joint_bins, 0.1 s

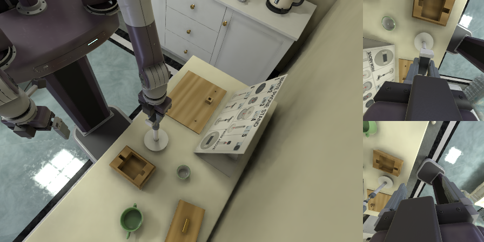R joints 6 9 28 131 1 12 39, 300 -214 1094, 1 0 -100, -71 -70 -1, 94. L joints -16 31 34 85 0 30 -62, 453 74 1044, 0 -1 -100, -98 -21 0, 27. Torso joints 887. Base. Camera 715 -154 1694, -25 38 -89, 72 69 9

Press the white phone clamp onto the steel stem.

128 128 128 128 128 128 128 255 128 128 128 128 128 128 128 0 128 128 128 128
